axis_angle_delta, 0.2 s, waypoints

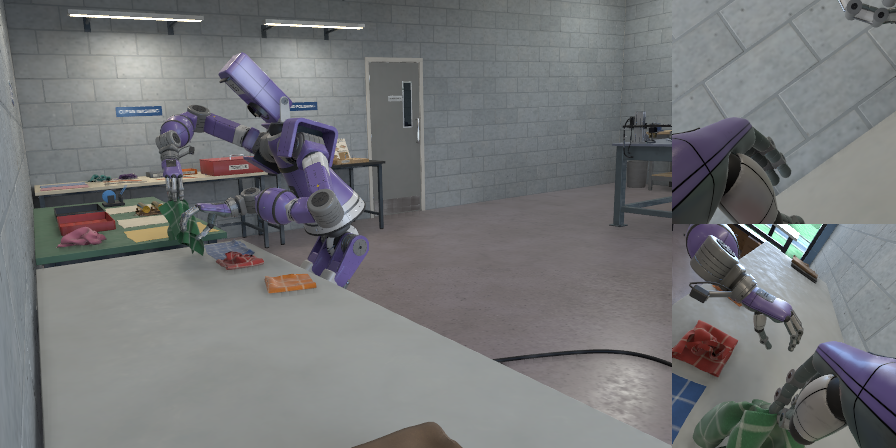R 470 -54 1023, 0 0 -100, 20 98 0, 0, tips 13 50 120, 24 54 125, 3 58 125, -12 51 122. L 487 160 933, 64 -5 -77, -77 7 -64, 41, tips 14 -19 124, 21 -75 125, 4 -75 125, -13 -75 121. Base. Camera 905 1916 1257, -47 -86 -18, -87 48 -5

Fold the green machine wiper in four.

right position: 0.4 0.2 -1.3; rotation: 0.06 0.14 -0.99 0.8; gripper: 0.0; thumb: 0.6 2.2 -1.3; index: -0.5 -1.8 -0.8; middle: 0.1 -0.9 -0.4; ring: 0.0 0.0 0.0
left position: 0.0 0.0 0.0; gripper: 4.1; thumb: 0.0 0.0 0.0; index: 0.0 0.1 0.0; middle: 0.0 0.1 0.0; ring: 0.0 0.0 0.0
